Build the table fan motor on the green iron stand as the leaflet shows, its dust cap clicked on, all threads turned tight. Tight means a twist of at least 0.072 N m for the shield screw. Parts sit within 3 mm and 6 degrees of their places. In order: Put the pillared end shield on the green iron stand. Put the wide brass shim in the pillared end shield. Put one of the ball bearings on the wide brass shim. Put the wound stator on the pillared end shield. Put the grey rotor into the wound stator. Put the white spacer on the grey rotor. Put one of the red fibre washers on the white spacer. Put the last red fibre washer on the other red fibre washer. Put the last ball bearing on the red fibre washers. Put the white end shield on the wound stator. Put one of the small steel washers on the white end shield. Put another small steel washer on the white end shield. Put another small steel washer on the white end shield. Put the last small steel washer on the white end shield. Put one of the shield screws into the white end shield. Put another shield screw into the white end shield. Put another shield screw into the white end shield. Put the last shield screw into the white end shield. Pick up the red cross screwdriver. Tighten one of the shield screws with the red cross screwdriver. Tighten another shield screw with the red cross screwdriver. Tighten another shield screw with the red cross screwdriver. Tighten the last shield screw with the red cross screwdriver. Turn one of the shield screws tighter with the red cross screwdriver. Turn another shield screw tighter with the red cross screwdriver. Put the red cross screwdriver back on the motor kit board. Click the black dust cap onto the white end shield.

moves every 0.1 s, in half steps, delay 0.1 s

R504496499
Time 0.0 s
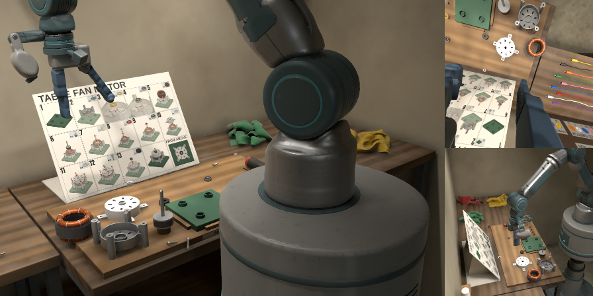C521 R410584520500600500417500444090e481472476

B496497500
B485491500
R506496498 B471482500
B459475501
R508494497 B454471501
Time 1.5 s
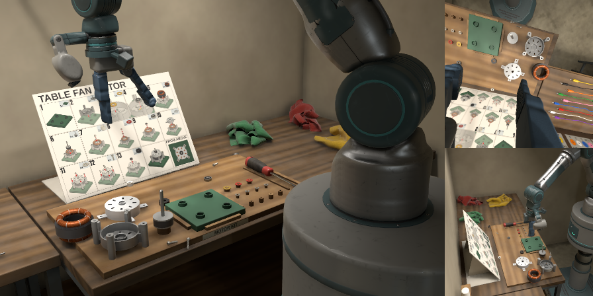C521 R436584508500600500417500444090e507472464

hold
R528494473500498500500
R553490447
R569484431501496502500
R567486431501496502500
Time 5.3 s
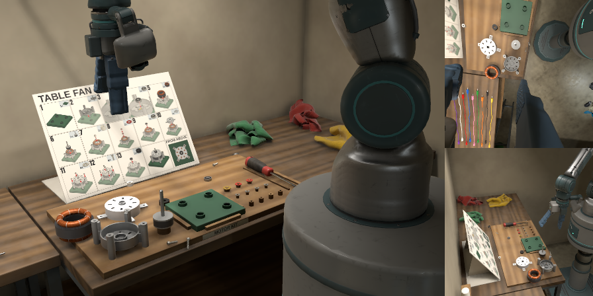C521 R449569473500600500551500414090e527457444

hold
R502498499500498500500
hold
hold
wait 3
R504500499
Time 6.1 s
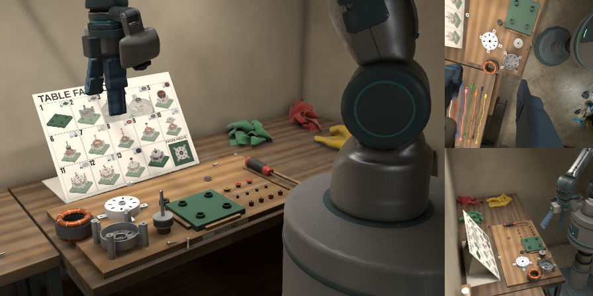C521 R448569472500600500560500420090e526458443

R504506499e498510501
R504518499e498522501
R504532499e500536500
R502542499e498544501
R502550499e494548502
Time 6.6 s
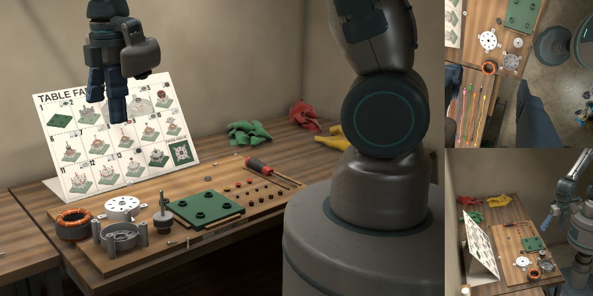C521 R448574472500600500560500420090e526461443

R502552499e494548502
R504550501e496548501
R504544501e499548503
R504542499e500546500
R504542499e498546501
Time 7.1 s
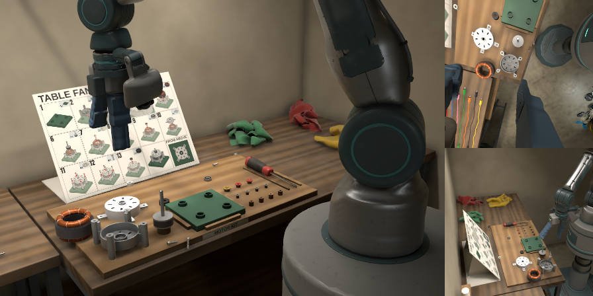C521 R448589472500600500560500420090e526476444

R504544499e498546501
R502540499e498546501
R502540499e498546501
R502542499e498546501
R504544501e498546501
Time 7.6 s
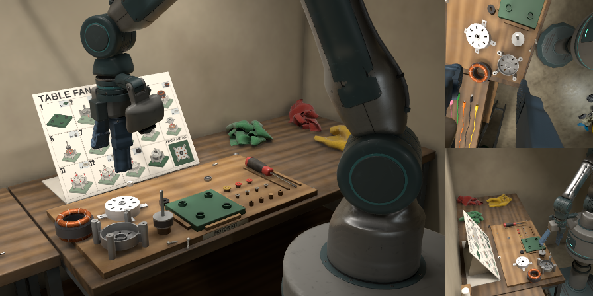C521 R448600472500600500560500420090e526487444

R504542499e498546501
R502542499e498546501
R502542499e498546501
R502540499e498546501
R504540499e500544500
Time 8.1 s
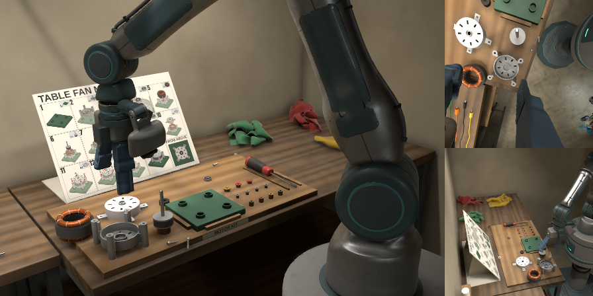C521 R448612472500600500560500420090e526498444

R504540499e500544500
R503536501e500544500
R503526501e504540499
R502512499e502524499
hold
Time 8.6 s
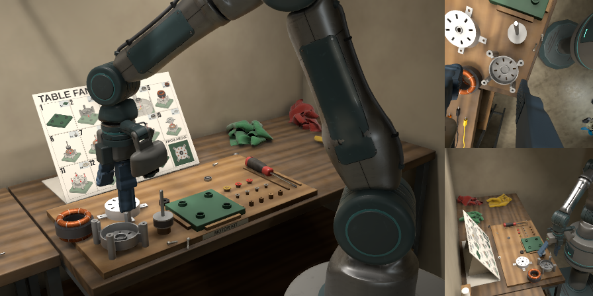C521 R448620472500600500560500420090e526507443

hold
hold
hold
hold
R503510501
R503524501
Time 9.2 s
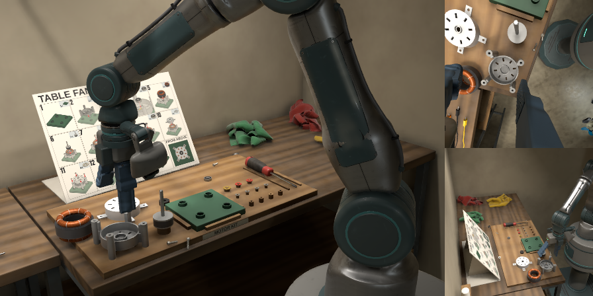C521 R448620472500600500560500420090e526508443

R502540499
R502548499
R500546500
R501536502
R502518499
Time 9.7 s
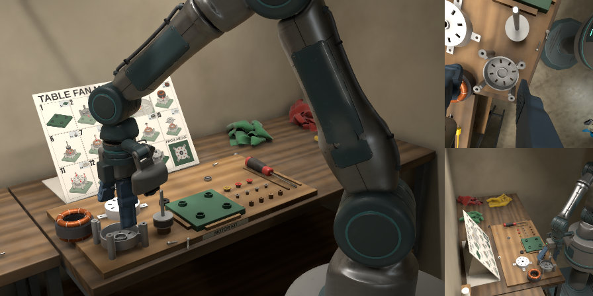C521 R448629472500600500560500420090e521510445

R504506499
hold
hold
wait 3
R500498500
hold
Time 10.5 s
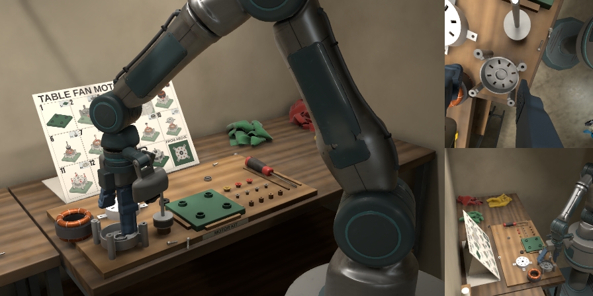C521 R448632472500600500560500420090e520511446

hold
hold
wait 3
R504522501
R504544501
R504552501
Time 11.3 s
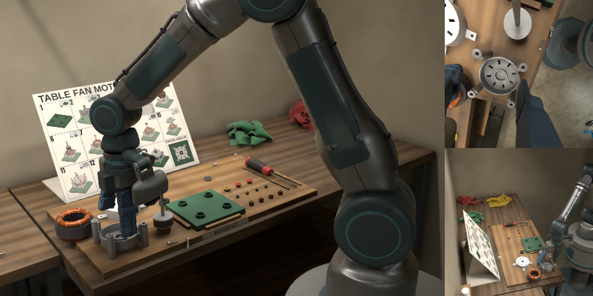C521 R448635472500600500560500420090e519511446

R504538499
R504524499
R504516499
R502508499
hold
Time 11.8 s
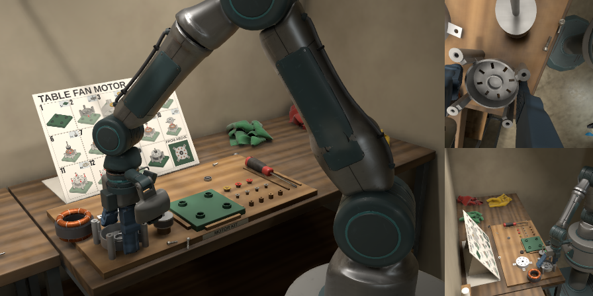C521 R448644472500600500560500420090e514514448

hold
R502496499499500503482
hold
R502498499500500500500
R504498499
R504496499
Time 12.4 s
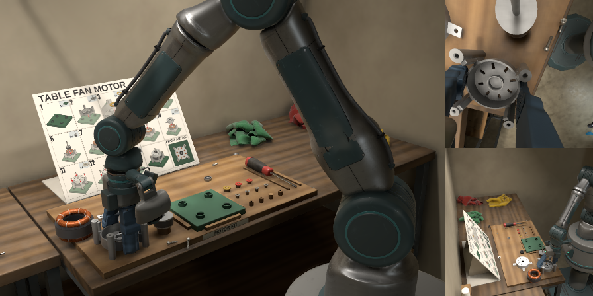C521 R448644473499600500559501420084e514514448

R504480499
R504458499
R504428501
R508406504
R512388509
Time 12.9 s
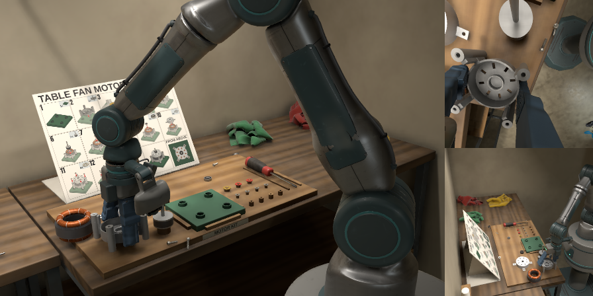C521 R448637472500600500560500420083e518512447

R517382513
R528384520
R540392528
R559414545
R574438558
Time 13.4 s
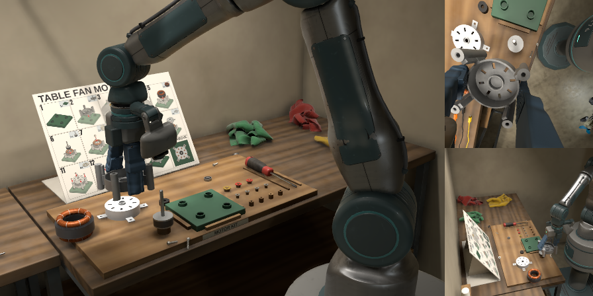C521 R453609476499600500560500420083e534505442

R584480568
R587514571
R584544568
R581558565
R574572558
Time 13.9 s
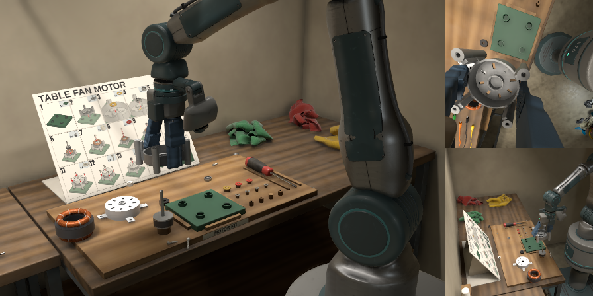C521 R473606493499600499560500420083e545503442

R569580556
R563586550
R553586542
R538574529
R523556517
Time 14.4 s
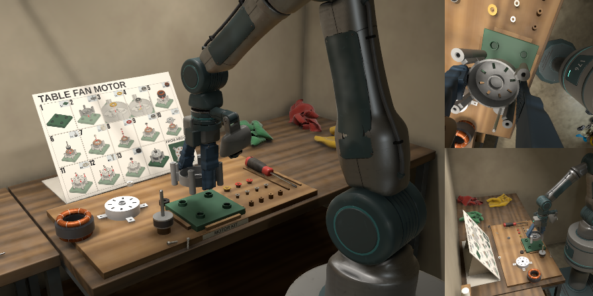C521 R489626506499600499560500420083e542505450

R511530507
R504510501
hold
hold
R502498499
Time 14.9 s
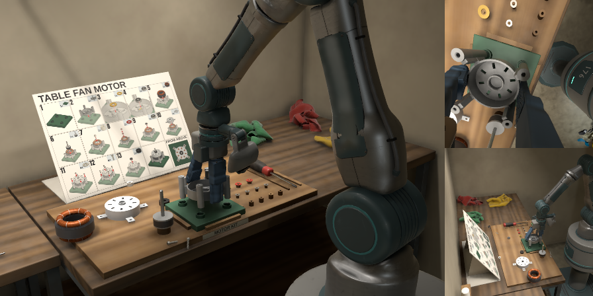C521 R492634508500600500560500420083e540506454

hold
hold
hold
R501498497
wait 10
R499510498503500503500
R497522499506500504500
R497526499508502506500
R498518501508502506500
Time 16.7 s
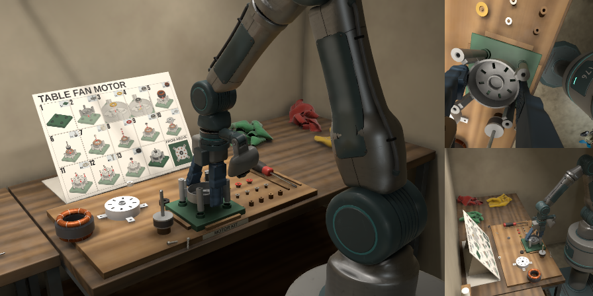C521 R491637508498600502560503420083e539507455

R499512498
R500506500
R500504500
hold
hold
R502504499500500500510
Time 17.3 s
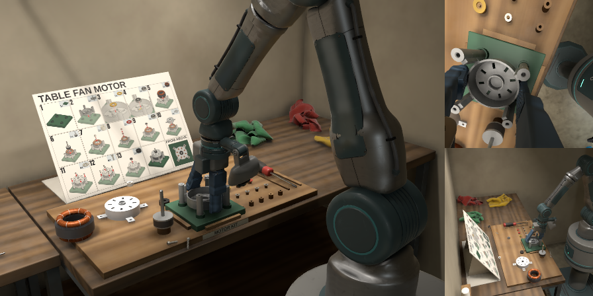C521 R491639508496600505559506419083e538507456

hold
hold
hold
hold
hold
R502480499
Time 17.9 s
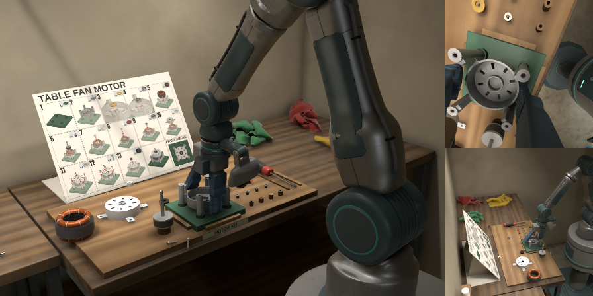C521 R491640508496600505559506419090e538507456

R502460499502500499460
R501434504503508497460
R503420509504518492460
R506428521504536488464
R510448528506552481500
